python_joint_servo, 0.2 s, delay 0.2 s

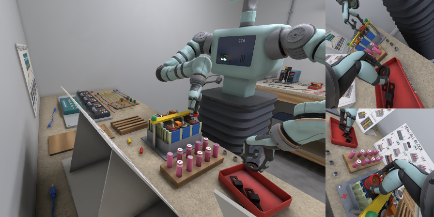R joints 54 21 -64 116 61 -112 101, 370 52 141, 0 0 -100, 91 41 0, 20, tips 14 17 104, 13 61 105, 5 38 53. L joints 29 71 -42 94 130 -74 -55, 395 318 75, 0 0 -100, -4 100 0, 19, tips 13 -18 105, 13 -62 105, 5 -38 53. Torso joints 354. Base. Camera 832 476 378, -55 -76 -34, -81 58 2
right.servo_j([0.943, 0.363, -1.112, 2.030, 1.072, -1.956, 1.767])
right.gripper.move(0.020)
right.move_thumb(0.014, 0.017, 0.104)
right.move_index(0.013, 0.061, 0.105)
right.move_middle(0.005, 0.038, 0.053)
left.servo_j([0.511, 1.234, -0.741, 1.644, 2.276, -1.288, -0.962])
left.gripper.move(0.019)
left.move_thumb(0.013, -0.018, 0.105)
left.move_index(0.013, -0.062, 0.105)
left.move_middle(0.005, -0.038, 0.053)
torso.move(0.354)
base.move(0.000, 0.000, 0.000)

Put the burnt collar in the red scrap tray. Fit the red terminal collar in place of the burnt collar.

right.servo_j([0.940, 0.369, -1.111, 2.035, 1.071, -1.954, 1.765])
right.gripper.move(0.004)
right.move_thumb(0.014, 0.034, 0.100)
right.move_index(0.015, 0.045, 0.101)
right.move_middle(0.005, 0.037, 0.054)
left.servo_j([0.516, 1.233, -0.743, 1.646, 2.275, -1.289, -0.956])
left.gripper.move(0.004)
left.move_thumb(0.015, -0.035, 0.101)
left.move_index(0.015, -0.045, 0.101)
left.move_middle(0.005, -0.037, 0.053)
